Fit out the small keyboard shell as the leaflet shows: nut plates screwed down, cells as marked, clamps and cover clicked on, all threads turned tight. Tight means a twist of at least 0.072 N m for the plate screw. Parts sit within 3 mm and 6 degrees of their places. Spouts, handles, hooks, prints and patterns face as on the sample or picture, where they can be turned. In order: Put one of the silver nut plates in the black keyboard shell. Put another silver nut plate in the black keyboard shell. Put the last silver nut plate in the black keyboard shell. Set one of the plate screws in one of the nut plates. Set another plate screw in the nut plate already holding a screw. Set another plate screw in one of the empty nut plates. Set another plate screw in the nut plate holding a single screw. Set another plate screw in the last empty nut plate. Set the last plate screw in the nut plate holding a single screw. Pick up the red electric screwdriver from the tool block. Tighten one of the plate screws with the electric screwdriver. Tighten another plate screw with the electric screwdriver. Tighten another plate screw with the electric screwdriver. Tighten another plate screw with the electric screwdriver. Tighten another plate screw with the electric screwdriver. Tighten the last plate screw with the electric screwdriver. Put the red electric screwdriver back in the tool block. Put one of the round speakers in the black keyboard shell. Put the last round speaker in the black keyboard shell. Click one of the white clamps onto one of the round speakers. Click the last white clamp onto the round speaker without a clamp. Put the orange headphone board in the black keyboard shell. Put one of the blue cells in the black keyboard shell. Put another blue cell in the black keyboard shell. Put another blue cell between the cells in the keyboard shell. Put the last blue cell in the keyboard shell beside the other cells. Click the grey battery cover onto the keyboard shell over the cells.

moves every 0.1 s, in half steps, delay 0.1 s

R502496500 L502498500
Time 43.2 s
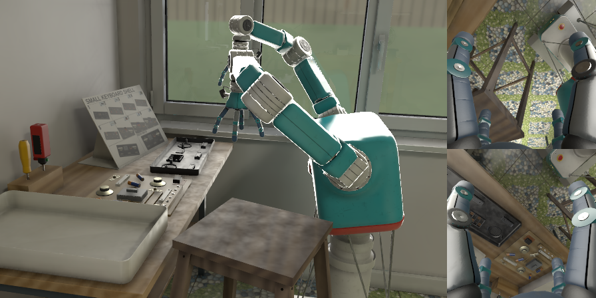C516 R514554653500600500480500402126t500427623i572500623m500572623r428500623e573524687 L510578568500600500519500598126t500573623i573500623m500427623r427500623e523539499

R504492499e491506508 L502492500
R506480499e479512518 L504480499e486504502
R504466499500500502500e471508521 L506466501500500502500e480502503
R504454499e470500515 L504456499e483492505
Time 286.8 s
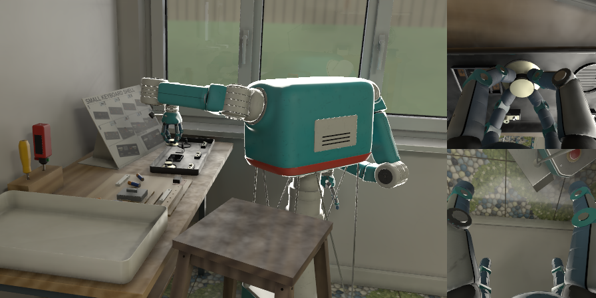C516 R612682675500600496438503578126t500427623i572500623m500572623r428500623e657629620 L447621697501600500440501580024t500518623i518500622m500481623r480500623e439557623

L538498601t500485492i478502487m499523488r526502485
L534498592t500483491i475502485m499526485r529502482
L527498573t500481489i472502482m499528483r531502479
L519498550t500480488i471502481m499529481r532502478
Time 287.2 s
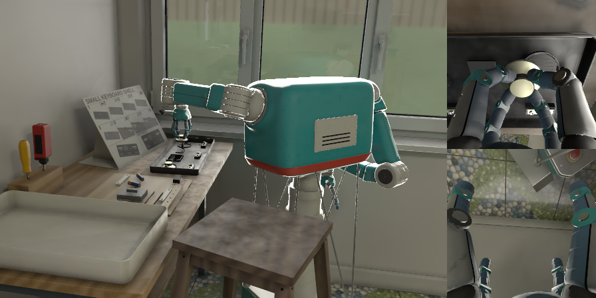C516 R612682675500600496438503578126t500427623i572500623m500572623r428500623e657629620 L456621719500600499439501579024t500518623i518500622m500481623r480500622e458561648

L508498525t500483490i474502484m499526484r529502481
Lt500487494i479502489m499521489r525502486
Li479502489m499521489r525502486
Li479502489m499521489r525502486
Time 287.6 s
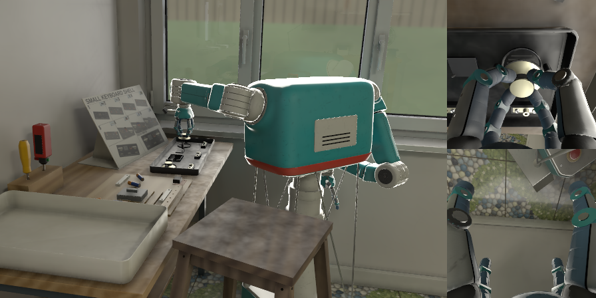C516 R612682675500600496438503578126t500427623i572500623m500572623r428500623e657629620 L457621722500600500439500579024t500518623i518500622m500481623r480500622e462561651

Lt500486493i479503488m499521489r525502485
Li479503488m499521489r525502485
L500496498i479503488m499521489r525503485
Li479503488m499521489r525503485
L500496498i479503488m499521489r525503485
Li479503488m499521489r525503485
Li479503488m499521489r525503485
Li479503488m498521489r525503485
L502506498i479503488m498521489r525503485
L502526498500498500500i479503488m498521489r525503485
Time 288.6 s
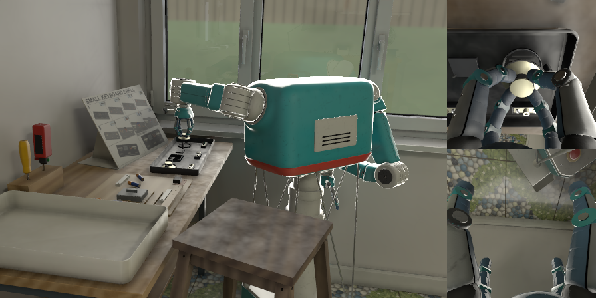C516 R612682675500600496438503578126t500427623i572500623m500572623r428500623e657629620 L456621722500600500439500579024t500518623i518500622m500481623r480500622e462561651

L502536498i479503488m498521489r525503485
L502534500t500487493i479503488m498521489r525503485
L502524500i479503488m498521489r525503485
L502514500i479503488m498521489r525503485
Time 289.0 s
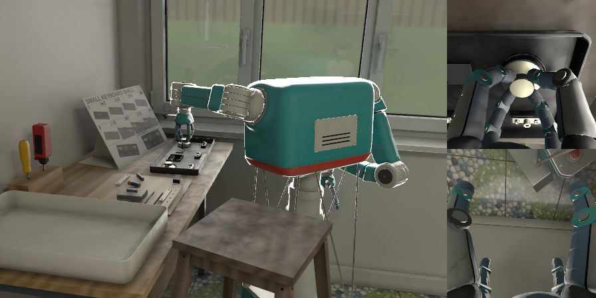C516 R612682675500600496438503578126t500427623i572500623m500572623r428500623e657629620 L457629722500600499438501579024t500518623i518500622m500481623r480500622e463565651

L500508498i479503489m498521490r525503485
Li479503489m498521490r525503485
Li479503489m498521490r526503485
Li479503488m498521489r526503484
